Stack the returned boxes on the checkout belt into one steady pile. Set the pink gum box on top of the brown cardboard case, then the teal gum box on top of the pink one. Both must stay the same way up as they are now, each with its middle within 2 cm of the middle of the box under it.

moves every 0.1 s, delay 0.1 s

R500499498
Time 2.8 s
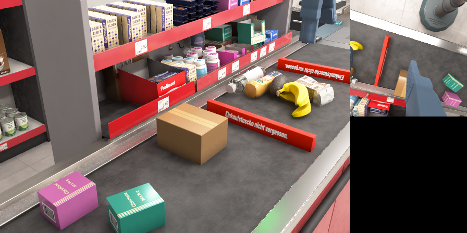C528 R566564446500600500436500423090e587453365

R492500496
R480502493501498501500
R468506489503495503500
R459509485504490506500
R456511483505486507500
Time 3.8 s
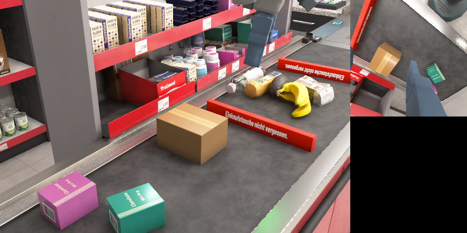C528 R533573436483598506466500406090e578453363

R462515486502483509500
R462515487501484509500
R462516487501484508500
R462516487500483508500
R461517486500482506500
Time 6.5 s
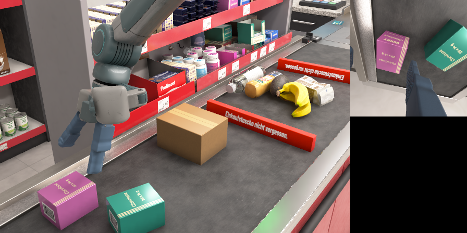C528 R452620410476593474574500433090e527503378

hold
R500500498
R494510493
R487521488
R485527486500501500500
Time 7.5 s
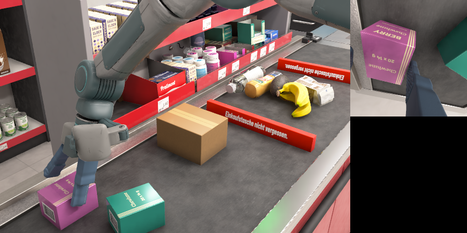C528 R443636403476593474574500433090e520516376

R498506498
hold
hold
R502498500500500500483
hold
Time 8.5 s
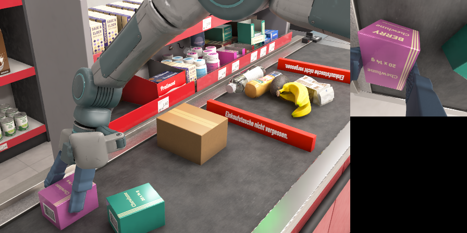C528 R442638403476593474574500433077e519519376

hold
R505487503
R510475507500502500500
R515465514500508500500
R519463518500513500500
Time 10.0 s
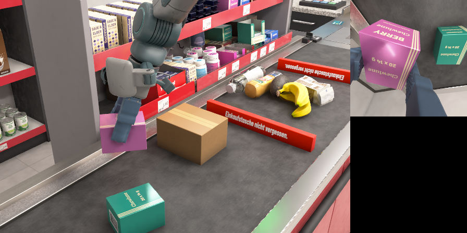C528 R465611429464593494514499401075e538490380

R522489526501518500500
R521490527501518500500
R522492527501518499500
R522493527500518499500
R522494528501518500500
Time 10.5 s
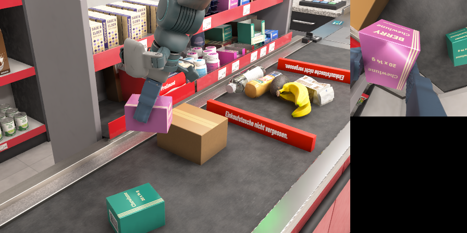C528 R477607444465593507480499402075e545485383

R522496529501518500500
R523497529501519500500
R523499530501518500500
R525501531501518499500
R526504532501516499500
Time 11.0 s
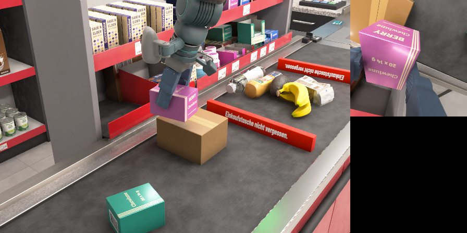C528 R489606461469593518448499415075e551486387

R524505527501511500500
R520504519501506500500
R511501509
hold
hold
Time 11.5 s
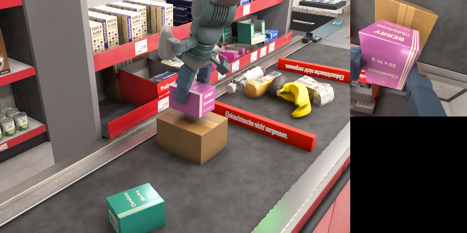C528 R499609472472593523436499423075e555490393

hold
hold
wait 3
R500497497
hold
hold
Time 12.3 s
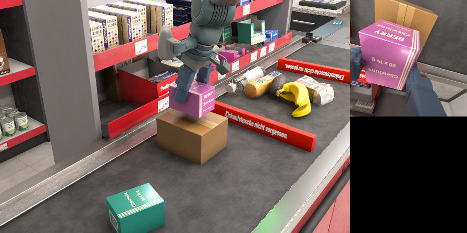C528 R498609472472593523436500423075e555490393

R501498499
R501502499
R502508498501500499500
R502512498501500498500
R501511498
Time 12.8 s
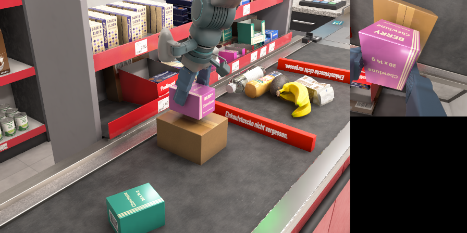C528 R499611472473593523436500423075e554491393

R501508498
R501505498
R501503498500500500515
hold
hold
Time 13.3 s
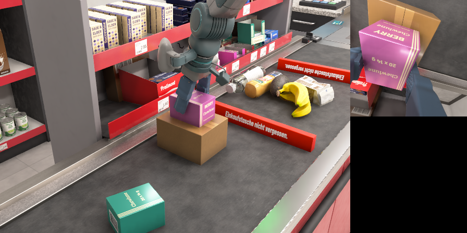C528 R499616472474594523436501423075e553493394

hold
hold
hold
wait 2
R504485492
R506471484500499500500
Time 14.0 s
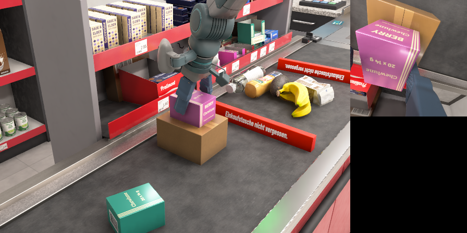C528 R499616472474594523436501423090e553494395

R507463473500496500500
R506467464500493500500
R502477460500488500500
R498488458499483500500
R495496458499481499500
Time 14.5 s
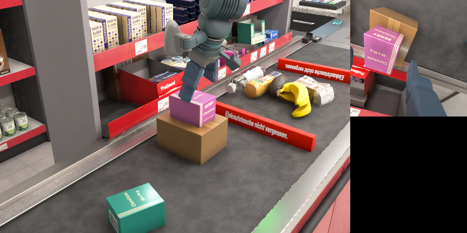C528 R502602457471593521444501417090e558477384

R495498458499481499500
R496499458499481500500
R496501459499481500500
R495503461499481500500
R494505462499481500500
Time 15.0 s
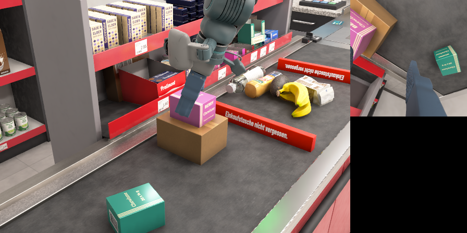C528 R499601436467594509476501403090e558470377

R494506462499481500500
R495508463499481500500
R494510465499481500500
R494512466499482500500
R493514468499482500500
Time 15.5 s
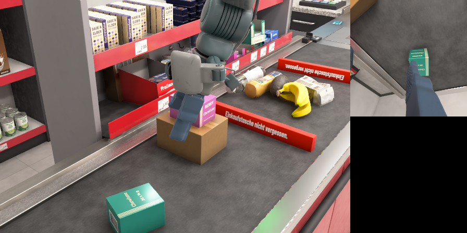C528 R496606416466594496512501401090e554470373

R492516470500481500500
R491519471500481500500
R491520473499483500500
R490519477499488500500
R491516482500493500500
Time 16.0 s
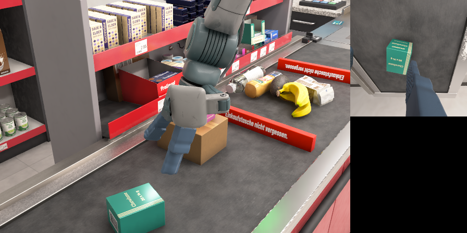C528 R490615401469594485545500410090e546475373

R494509489
hold
hold
hold
hold
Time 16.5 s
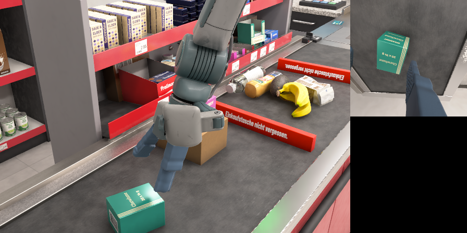C528 R488620396471594483550500413090e542478373

hold
hold
R501500500
hold
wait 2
R493509495
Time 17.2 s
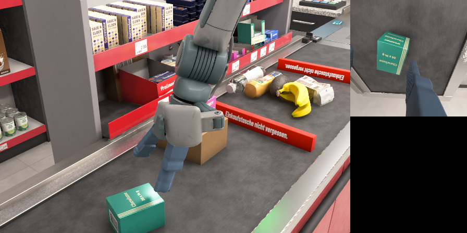C528 R488620396471594483550500413090e542478373

R486521491
R482527489
R484525491
R487521494
R489518498
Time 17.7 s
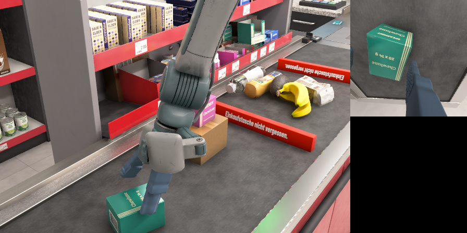C528 R480632392471594483550500413090e535487374

R492514499
R495511499
R499506499
R500501499
hold
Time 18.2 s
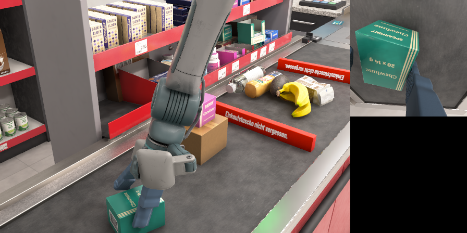C528 R476639392471594483550500413090e530494375

R501499499500500500484
hold
hold
hold
hold
hold
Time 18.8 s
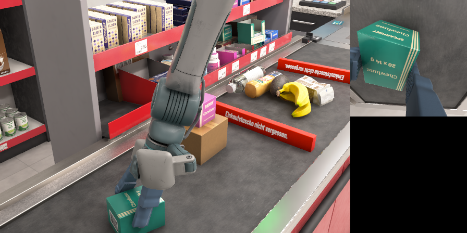C528 R476639392471594483550500413078e530494375

R501499499500500500494
hold
hold
R502486501
R503472505499501500500
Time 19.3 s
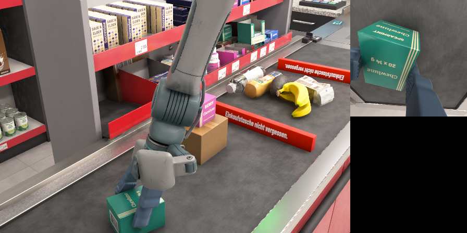C528 R476639392470594484550501413077e530494375

R504460512500506500500
R505455516500512500500
R504455521501516500500
R505459525501518500500
R506464528500518500500
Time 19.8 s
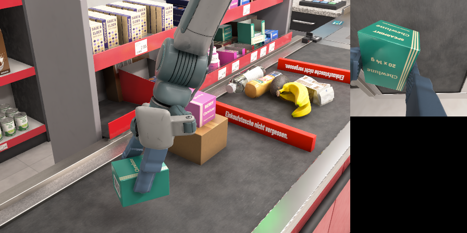C528 R478620399468594488535500407077e539480371

R507466530500518500500
R509469534501518500500
R509471535501518500500
R510474537501518500500
R510476539501518500500
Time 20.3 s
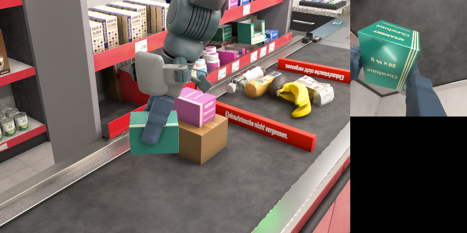C528 R482603416466594499502499400077e549471371

R511479541501518500500
R512481542501518500500
R512484543501518500500
R513487544501518500500
R513491545502518500500
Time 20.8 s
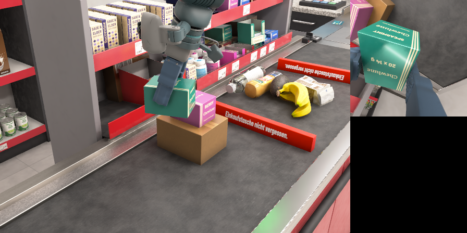C528 R488593439468594510468499405077e554471375

R514494545502518500500
R514497546501518500500
R515501545501516500500
R513504537501510500500
R511505526501505500500
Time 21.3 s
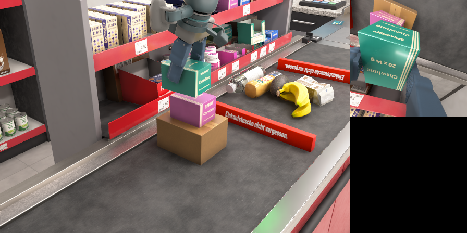C528 R496591464473594520440499420077e557478384

R506502513
hold
hold
hold
hold
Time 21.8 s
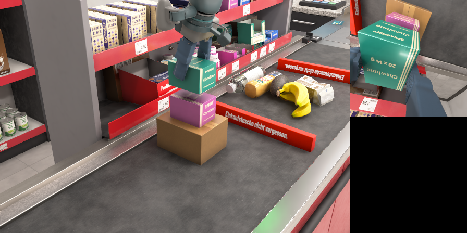C528 R498593472474594521436499423077e557482388

hold
R502505498501500499500
R502512498
R502514498
R501510498500500499500
R501507498
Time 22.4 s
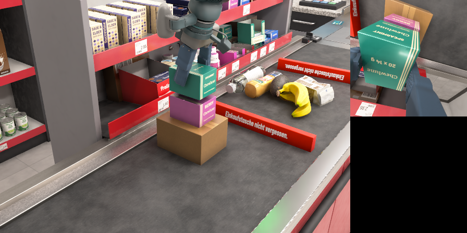C528 R499598472474594522436500423077e557484389

R500505498500500500513
hold
R501501498
hold
hold
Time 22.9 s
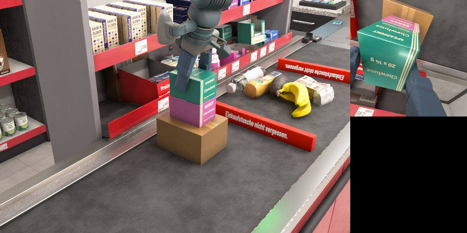C528 R499601472475594521436500423089e556485390

hold
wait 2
R503488494
R506476488
R509463484
R513459483
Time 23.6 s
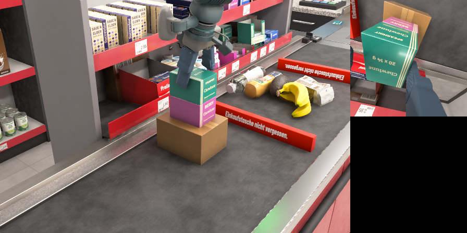C528 R500596470475594521436500423090e557481388

R515457485
R515459487
R512466489
R509476491
R504487495
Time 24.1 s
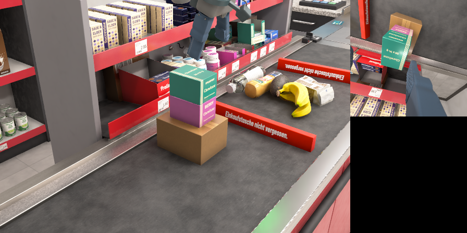C528 R508576463474594522436500423090e565467377

hold
hold
R500498498
hold
hold
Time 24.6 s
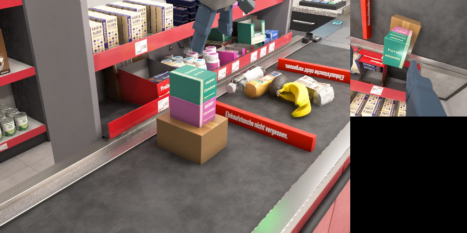C528 R508573462475594521436500423090e566465376

hold
hold
hold
hold
hold
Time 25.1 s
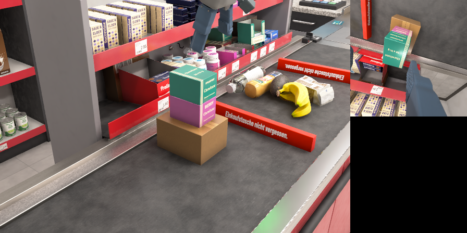C528 R508573462475594521436500423090e566465376

hold
hold
hold
hold
hold
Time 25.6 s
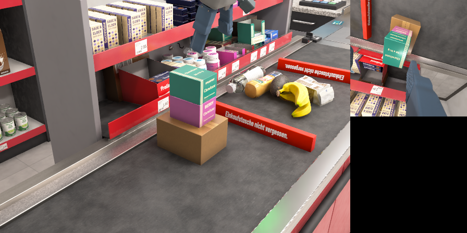C528 R508573462475594521436500423090e566465376

done
